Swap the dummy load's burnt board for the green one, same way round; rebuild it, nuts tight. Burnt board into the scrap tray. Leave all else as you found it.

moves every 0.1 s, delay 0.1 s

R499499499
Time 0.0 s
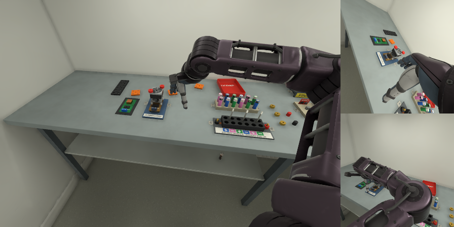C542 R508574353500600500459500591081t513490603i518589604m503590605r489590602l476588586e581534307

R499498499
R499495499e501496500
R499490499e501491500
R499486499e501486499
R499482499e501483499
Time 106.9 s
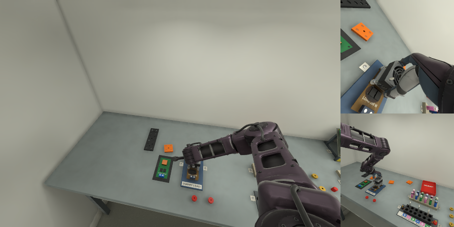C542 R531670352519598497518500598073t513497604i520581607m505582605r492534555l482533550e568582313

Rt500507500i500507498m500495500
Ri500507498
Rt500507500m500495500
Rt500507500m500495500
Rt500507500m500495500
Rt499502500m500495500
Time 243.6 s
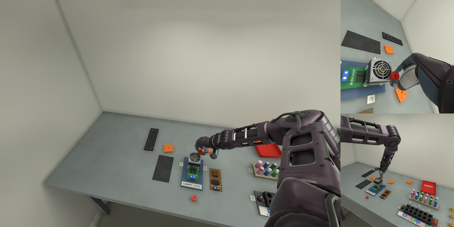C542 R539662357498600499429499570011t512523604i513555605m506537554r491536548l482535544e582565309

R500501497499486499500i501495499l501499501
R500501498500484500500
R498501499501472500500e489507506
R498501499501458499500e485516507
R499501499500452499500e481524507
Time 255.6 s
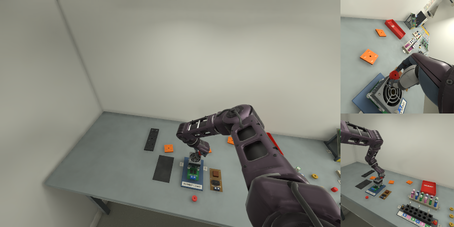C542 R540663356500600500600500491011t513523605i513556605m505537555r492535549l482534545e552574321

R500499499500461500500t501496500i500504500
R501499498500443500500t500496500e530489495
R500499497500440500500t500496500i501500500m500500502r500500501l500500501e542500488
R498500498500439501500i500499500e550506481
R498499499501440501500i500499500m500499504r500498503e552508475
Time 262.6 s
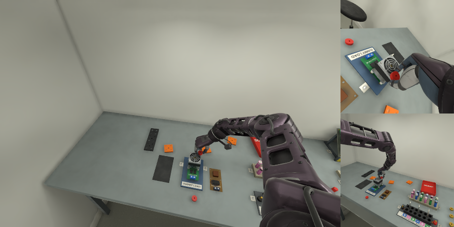C542 R540663357500600500400500505011t512523604i513555606m506537558r492534551l483533547e572575313

R499499499501561500500t502505499i500492498m500500499l500501499
R499499499501560501500t502506499i501492498
R499498500501560501500t502507499i501492498m500500498r499501499e506496496
R500499499500560500500l500500499e503513495
R501500497499559499500t503509498r500501499
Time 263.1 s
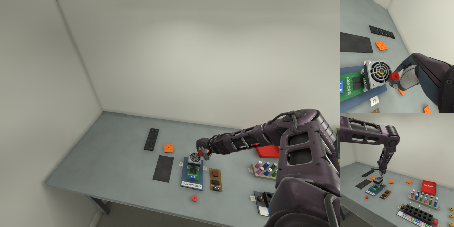C542 R539663357499600501460499592011t512522605i513554606m506537556r492535550l482534546e583567308

R501500498499560499500m500500499r500500499l500500499
R500500498499560499500t502506498
R499500498500560499500e467512518
R499500498500560499500e461509520
R499500498499559499500e456501521
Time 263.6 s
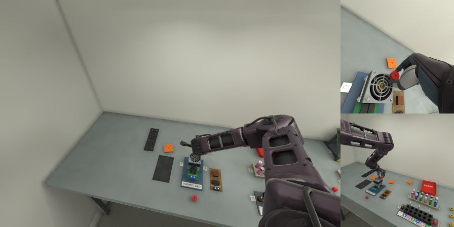C542 R540663356499600500564500577010t514524604i513555606m506537555r492535549l482534545e573575312

R499500497499559500500t500506499e451493522
R499499498500560499500t499503499i500497499e451492518
R499499499500559499500t499500500i500501500e457499511
R499499499500525500500t500498500i500503500e478496506
R499498499500477500500t501496500i500505500
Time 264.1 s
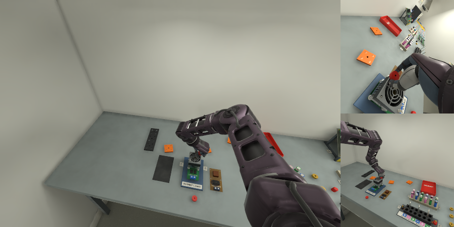C542 R540663356500600500599500484012t513522604i513556606m506537555r492535549l482534545e550574322

R501499498500448500500t501494500i500506500m500500502r500500502l500500501
R500500497500441500500t499496500m500499505l500499502e537494491
R498500497500440500500i500502500m499500505l501498503e549503483
R499499499500441501500m499500505r500500502e554509476
R499499500500440501500l501499502e552506473
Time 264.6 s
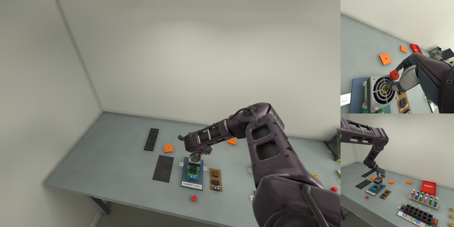C542 R540664356500600499571500570019t513517604i513562606m505536560r492535551l482532547e562571319

R500498501501440500500r500500502
R500498500501439500500
R500499500501440501500r500500502e528493481
R500499500501440501500l500501501
R500499500501440501500
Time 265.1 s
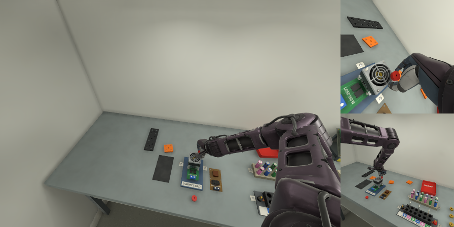C542 R540663356500600499470501596020t513517604i513562606m505537562r492535554l483532549e582570308

R499499501501440501500r500499501
R498498502501441501500e484504511
R499498501500440500500e480515510
R501500497499440498500t500502500i500497500
R500500497500441499500t500505500i500494500
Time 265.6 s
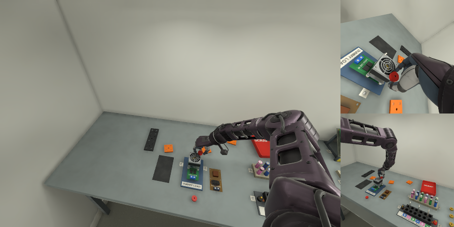C542 R540663357500600501401500516020t513517604i513562606m505537562r492534555l482533550e578570311

R499499498500442500500
R497499498499458500500i500494499
R497499498499481500500t500504500i500499499
hold
Rt500503499i500496499
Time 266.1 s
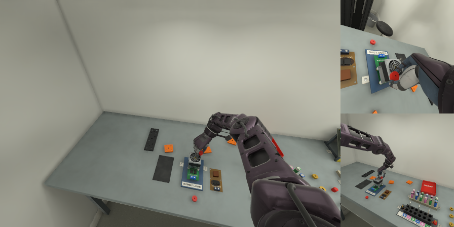C542 R540663356500600500415500448012t513522605i513556605m505537562r492534555l482533550e559581317

Rt500504499i500493499m500500498r500500498l500500498
Rt500503499i500494499m500500497
R499499499500507500500r500500497
R500499499500529500500t501504499m500500497l500500498
R500499499500550500500t501505499r500500498
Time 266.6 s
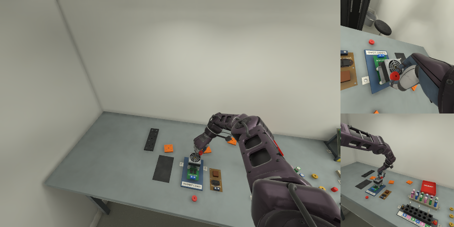C542 R540664356500600500410500455011t512522604i513555605m505537559r492534553l482533548e560581317

R500498499500559500500m500500498l500501498e549473482
R500499499500560500500t501506499i501495499m500500498r500501498
R499499499500561500500i501494499
R499499499501560501500m500500498l500501499
R499499499501560501500r500501499e511495493
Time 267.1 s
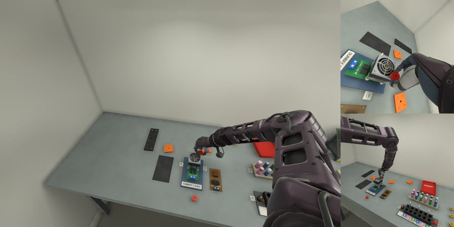C542 R539664357500600500418500557011t512523604i513555605m505537556r492535550l482534546e580569310

R500499499500560500500e506506494
R501499498499560499500
R501499498499561499500
R500500498500560499500e477514513
R500500498500559500500
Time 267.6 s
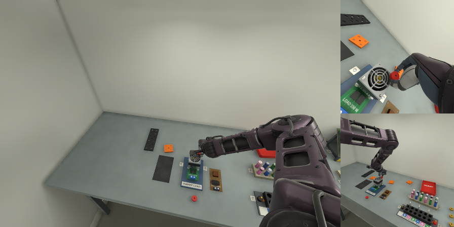C542 R540663356499600499515501599010t513523604i513556605m505537555r492536550l482535545e581572308

R500500498500559499500e465511518
R499500498499559499500e460508519
R499500497499560499500e454500521
R499500497499560499500t500503499i500496499e451493520
R499499498500560499500t500501500i500499500e452494516
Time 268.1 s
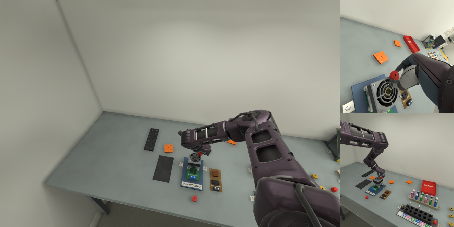C542 R540664356499600500595501532010t514523604i513555605m505537555r492536550l482535545e562576318

R499499498500545499500t499499500i500502500e464496509
R499499498500502500500t499497500i500504500
R500499499500461500500t500496500i500505500
R501499498500443500500e530488495
R500500498500440501500t500498500m500500503r500499502l500499502e543497488
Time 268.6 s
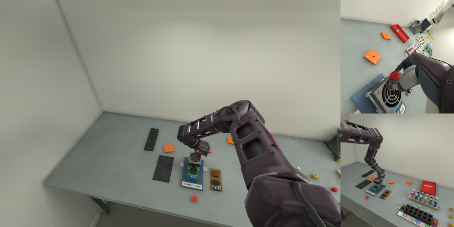C542 R540663356500600500598500522016t513520604i513560605m505537555r492536550l482535545e551571322

R498500499500439501500m500500505r500498503l500499503e553508479
R499499500501441501500t499499500i499500500m500500505e552508475
R500498500501440500500m500500504r500499503e547503474
R499498500501440500500m500500503l500500501
R499498500501440501500l500500501
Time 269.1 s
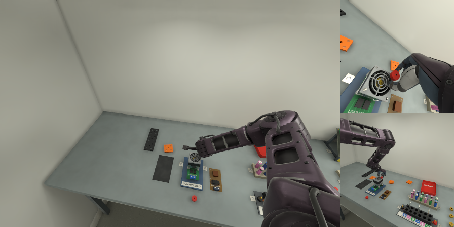C542 R540664356500600499524501597018t513518604i513561606m505536561r492534553l482534548e575572313

R500499499501440501500r500500502l501499502
R500500500501440500500
R500499501501440500500
R499498501500440501500
R498498501500441501500e483510510
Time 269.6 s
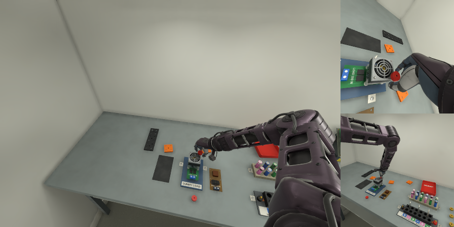C542 R539663357500600501424500565019t513518604i513561606m505536562r492533555l482533550e582568309

R499499500500441500500e479521508
R502501497499441499500t500505500i500494500
R501500497499441499500
R498499498500448500500i500494500
R497498498500470500500t500504500i500498499
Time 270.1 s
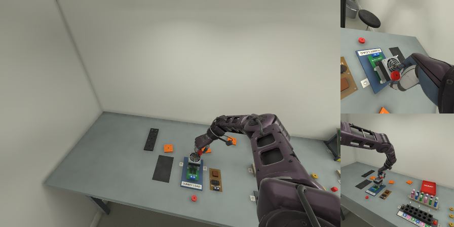C542 R540663357500600501407500463013t513521604i512558606m505536562r492533555l482533550e567577315

R498498498499491500500t500501500
Rt500505499i501494499r500500499
Rt500504499m500500498r500500498l500500498
R499499498i501493499m500500497
R499499498500507500500t501504499r500500498
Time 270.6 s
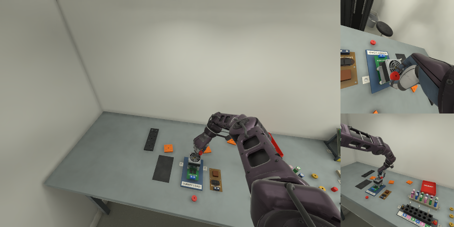C542 R539663356499600500415499448012t512522605i513556606m505537561r492533554l482533549e558582317

R500499499500529499500i500495499m500500497r500500498l500501498
R500499499501550499500
R501499498501559500500r500501498
R500499498500560501500
R500499499500561501500t502506499i501493498m500500499l500500499
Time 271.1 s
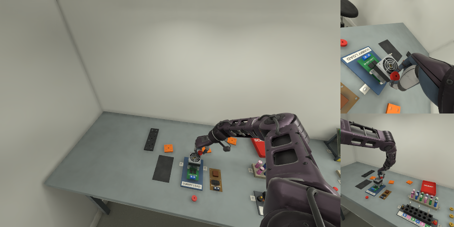C542 R539663357500600500401500516012t512522604i512556606m505537558r492534552l482534547e575574312

R499499499500560501500i501492498r499501499
R499499499501561501500t502506499m500500498r499501498l500501499e506489497
R500499499501561500500l500501499e504504496
R501500498499560499500t502508498i501494498e500515497
R501500497498560499500
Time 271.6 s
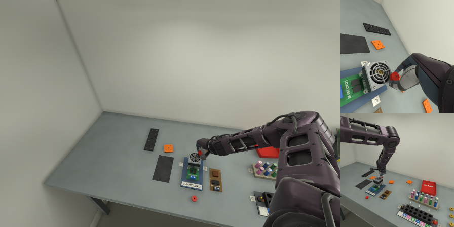C542 R539663357499600501470499595012t512521605i513555605m505537556r491535550l482535545e583568308

R500499497499560500500
R499500497500561500500e469513517
R499500498500560499500
R499499498499560499500e459506520
R499500497499561499500e451497523
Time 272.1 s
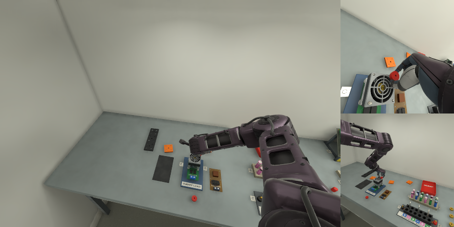C542 R540664356499600500571501570011t513523604i513555605m505537556r491535549l482535545e572576313

R498499498499560499500t501504499i500495499e450493521
R499499499499560499500t500501500i500499500e453495515
R498499499500546499500t500498500i500502500e463497509
R498498500501501500500t500496500i500505500
R500499499500460500500
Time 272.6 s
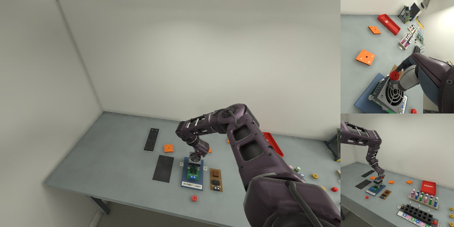C542 R540664356500600500599500486012t512522604i513557605m505537556r491535549l482535545e549574322

R501499498500442500500e531488495
R500499497500440500500i500502500m500500503r500500502l500499502e544498487
R498499499500440501500m500500505r500500503e552507479
R499499500501439501500m500500505l500500502e553507474
R500499500502440500500m500500504l500500501e548502473
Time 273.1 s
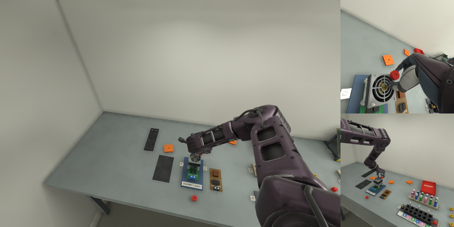C542 R540664356499600499561501579018t512518604i513560605m505536559r491535552l481534547e566571318

R500499500501440500500r500500502l500500501
R500499500501439500500l500500501
R500499500501439501500t501504500i500496500r500499503l501499503
R500500500500439500500
R500499500500447500500
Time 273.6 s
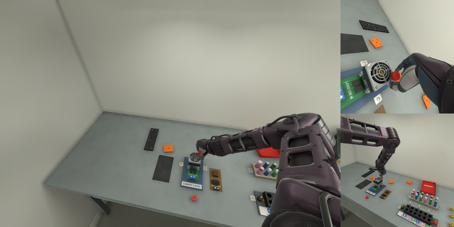C542 R540664356500600500456500590016t512520604i513559605m505536562r491534555l482533549e583569308

R500498500500469501500t500503500i500496500
Ri500498500
R499499499500499500500t500503501i500501500
Ri500501500
Rt500503500
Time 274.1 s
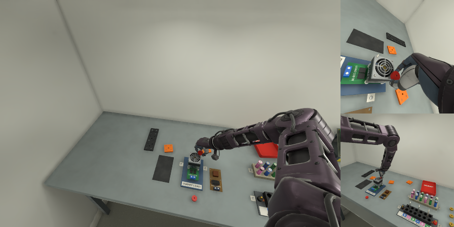C542 R540663356500600500425500566011t513524604i513558605m505536562r491534555l482533550e582567309

Rt500501500i500499500
R499499500t500505499i500494499r500500499l500500499
R499499501t501507498i501492498m500500497r500500497l500500498
Rt501508498l501500498
Rt500508498l501500498
Rm500500497r500500498l501500498
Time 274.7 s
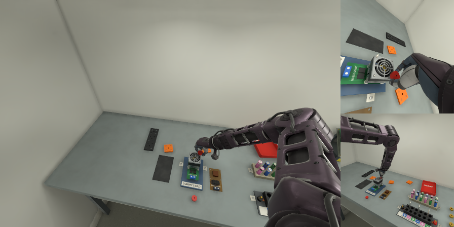C542 R540663357500600500426500567009t513525605i513556605m505536559r491534553l482533548e581567309

Rr500500498
R499499500500501500500m500500497r500500498l500500498
R499500500500518500500
R499500500500541500500i500495499m500501498r500501498l500501498
R500499499500556500500
R500499500500561500500e494515501
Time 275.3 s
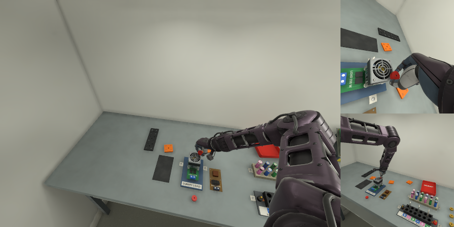C542 R540664357500600500447500585010t512524605i513556605m505537556r492534550l482533546e583568308

R500500500500561500500
R500500500500561499500e474513515
R500500500500560499500
R500500499500561499500e463513518
R500500498499560499500t503509498r500501499e457504521
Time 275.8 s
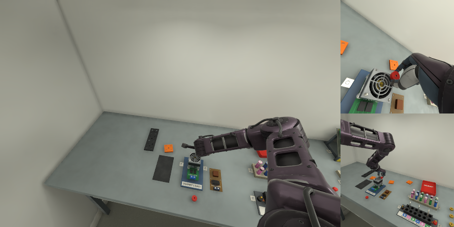C542 R540664357499600500553501585010t511524605i513556605m505537555r492535549l482534545e574577312

R500500498499561499500t503508498i500496499e451494523
R500500498499560499500t501503500i500498500e450491520
R500500498499559499500t499499500i500501500r500499501e453494514
R500499498500543499500t499497500i500503500e466498508
R499499499500519500500t501496500i500504500
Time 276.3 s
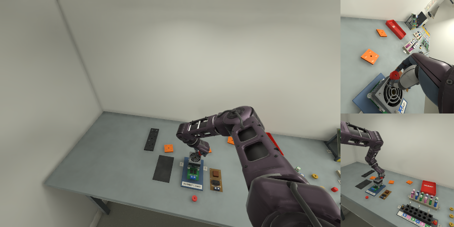C542 R540664356500600500599500490011t510523605i513557605m505537555r492535549l482534545e551575322

Rt502490499i500507500m500499503r500500502l500500501
R500500498500500500500i500504500m500499504
Rt502495500i500503500m500499506r500500502
R498499499t501499500r500500502l501498503
R498492497500498500500m500500503
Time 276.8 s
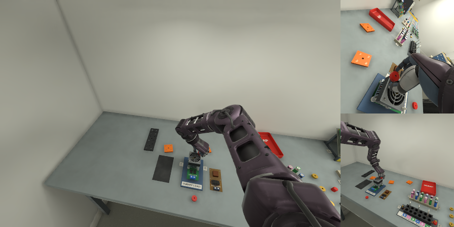C542 R540664356500600500596500473023t512514604i513563605m505536559r492535551l482534546e546575322

R499482495500494500500t500503500i500499500m500500502r500499504l500499504
R498482486500482500500t500505500i500496500m500500501r500499502
R495490474500468500500t500501500i500499500r500500502e519478500
R493498466500459500500r500500501e516482499
R492501465500456500500t500499500
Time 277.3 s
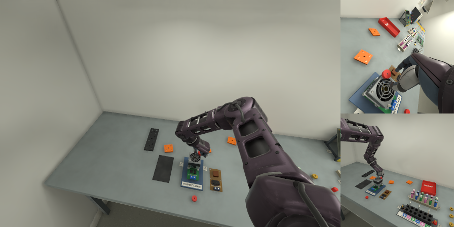C542 R539658351500600500600500499019t513518604i513561605m505536562r492534555l482532550e553567322

R491505465500456500500
R492510465499456500500e523512491
R492516465499456500500e531526485
R493520467500456501500e530531481
R492523466501455501500e530531478
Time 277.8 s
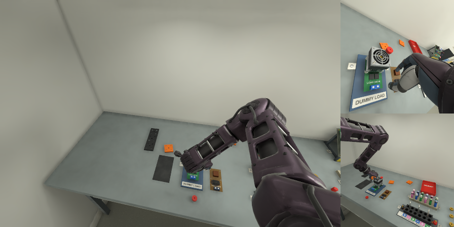C542 R535662333500600499570500572020t512516604i513562605m505536562r492534556l482532550e564569319

R492524466501456501500e530529475
R492525466501456500500e528526474
R493525467501456500500e526522473
R495524474500465500500e519518478
R497522483500477500500e510514485
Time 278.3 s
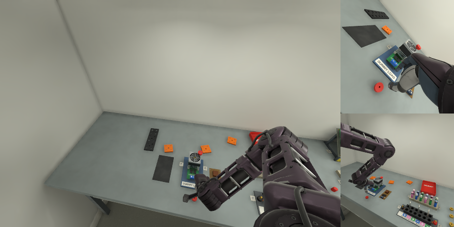C542 R531675315500600500495500600020t512516604i513562605m505536562r492534556l482532550e577584307

R498516492500489500500e505510490
R499509497500496500500e503506494
Re502503497
R500501500
hold
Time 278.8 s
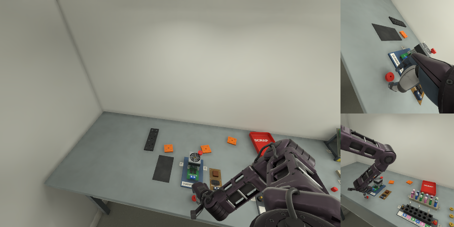C542 R530682310500600500473500596020t512516604i513562605m505536562r492534556l482532550e580589302

hold
R499500500
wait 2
R497507499
R495514499
R496511499
R498505499
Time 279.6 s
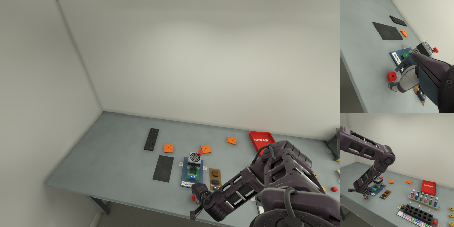C542 R529685310500600500473500596020t512516604i513562605m505536562r492534556l482532550e578591302

hold
hold
Rt500506500i500495500
Rt500512500i500489500
Rt500507500i500493500
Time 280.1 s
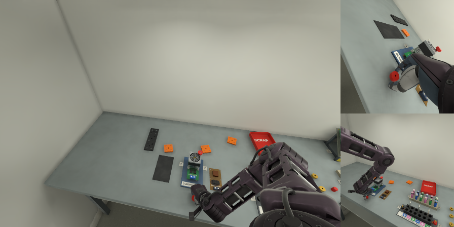C542 R529687310500600500473500596017t512519604i513560605m505536562r492534556l482532550e578592302

Rt501505499i501495499m500500499r500500499l500500499
Rt501507498i501493498m500500497r500500497l501500498
hold
Rt501508498i501493498m500500497l501501498
Rm500500497r500500498l501500498
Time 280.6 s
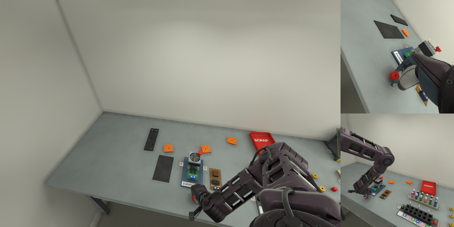C542 R529687310500600500473500596010t513524604i513555605m505536559r492534553l483532548e578592302

Rr500500498l500500498
R499498500m500500497r500500498l500500498
R499489500
R499478503i500492498m500500498r500500498l500501498
R498469513
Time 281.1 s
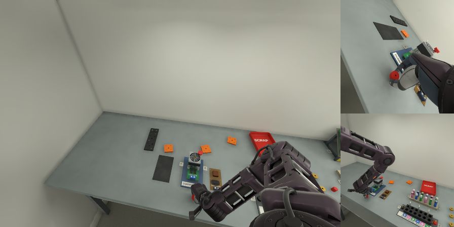C542 R529684310500600500473500596009t513524604i513556605m506536556r492533551l482533546e579591302

R497464523e512472505
R497462530m500501499r500501499l500501499e511470505
R496462533e511471503
R496464535e509474502
R495467538t500507498m500501499r499501499e505478503
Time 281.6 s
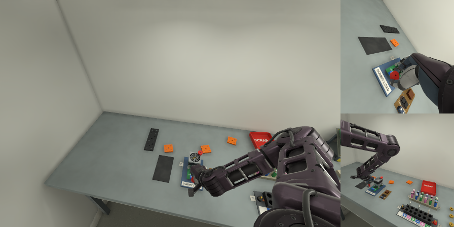C542 R528665325500600500473500596010t513524604i512555605m506537554r492534549l482534544e585578304

R495479541e498484507
R495491542e492490510
R496499535501500500500
R497504523
R498505510
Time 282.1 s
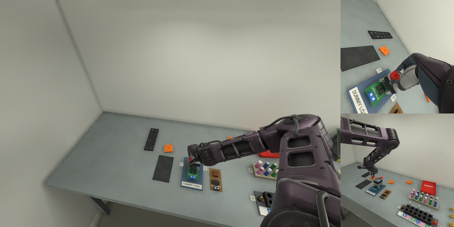C542 R526658345500600500473500596010t512524604i513555605m506538553r491535548l482535544e583570307

R499503502
hold
R499501498
hold
hold
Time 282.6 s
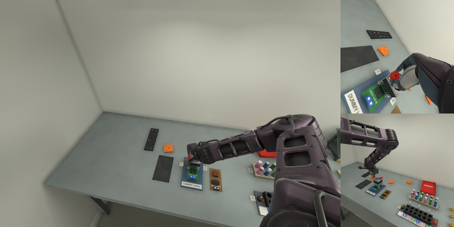C542 R525659346500600500473500596010t512524604i513555605m506538553r491535548l482535544e581571309

hold
hold
R500499499
hold
R500500498
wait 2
R499499500
hold
R499499500499500500500
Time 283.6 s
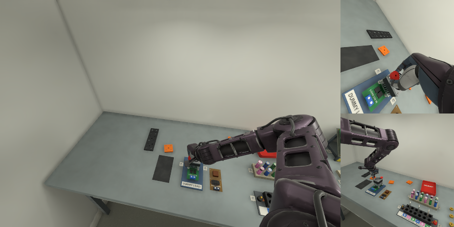C542 R526659346500600500473500596010t512524604i513555605m506538553r491535548l482535544e581571308

R499500500498500501500
hold
hold
R499500499
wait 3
R500500499500500499500
R499500499
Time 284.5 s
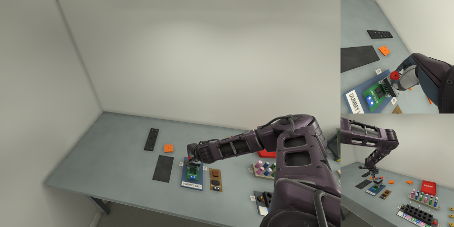C542 R525660346499600499473501596010t512524604i513555605m506538553r491535548l482535544e581571309

R499500500500500499500
hold
hold
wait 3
R499500499501500500500
R499501499
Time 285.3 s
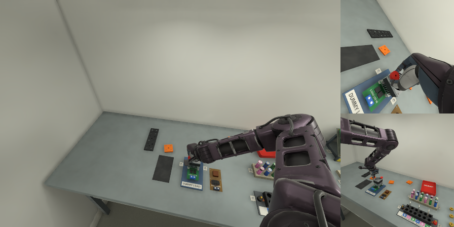C542 R526660346500600499473502596010t512524604i513555605m506538553r491535548l482535544e581571309

R499502499
R499502499
R499502499
hold
hold
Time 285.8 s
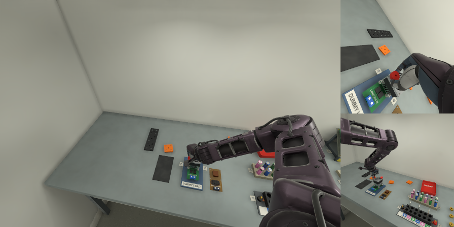C542 R525661347500600499474501596010t512524604i513555605m506538553r491535548l482535544e580572309

hold
R499501499500477500500
R499502500501454500500t499507499i501493499r500501500e506485499
R500502500501444501500
R499501499500442501500t500506499m500499501
